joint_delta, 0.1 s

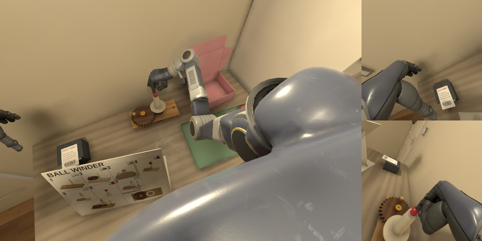R joints 10 34 16 65 49 -94 -78, 557 -183 218, 9 34 -94, 46 82 34, 0, tips 21 44 81, 17 48 124, 6 44 74, -10 40 67, -23 39 59. L joints 53 54 -48 107 41 -99 18, 507 290 391, 0 0 -100, -100 0 0, 96, tips 15 12 123, 21 -106 124, 4 -106 125, -13 -107 122, -28 -104 102. Torso joints 733. Base. Head -33 62. Camera 86 -34 796, 39 -26 -88, -55 -84 0

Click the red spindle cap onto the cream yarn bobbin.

R499497498477494515485500t500500500i500500500m500500500r500500500l500500501 L497502500494499502500500 B500500500
